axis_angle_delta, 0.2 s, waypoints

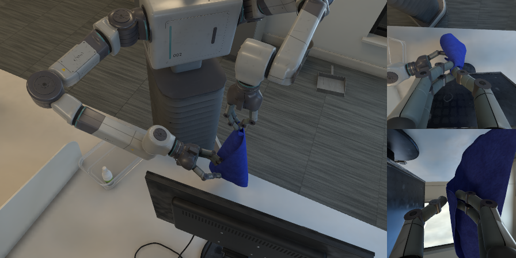R 577 -79 207, 51 76 -41, -83 56 0, 16, tips 0 -17 146, 12 15 147, -12 15 147. L 559 -34 423, 0 0 -100, 72 69 0, 0, tips 0 7 146, 12 -4 148, -12 0 146. Camera 1004 -353 1080, -56 23 -79, 33 94 4

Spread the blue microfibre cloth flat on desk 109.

right gripper: 0.6; thumb: 0.0 0.6 0.0; index: 0.0 -0.5 0.0; middle: 0.0 -0.5 0.0
left position: 0.0 0.0 0.0; thumb: 0.0 -1.9 -1.0; index: 0.0 1.7 -0.8; middle: 0.0 1.0 -0.5
